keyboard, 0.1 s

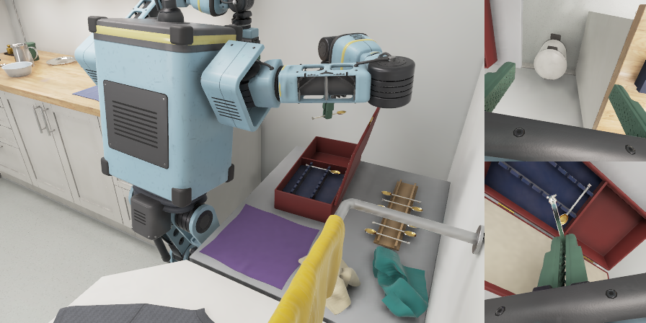R 262 471 1096, 1 100 0, -37 0 93, 4. L -8 364 1338, 0 100 0, -83 0 56, 110. Base. Camera 750, -1 50 86, 100 2 0

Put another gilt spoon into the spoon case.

R> a5 f12 w1 e4
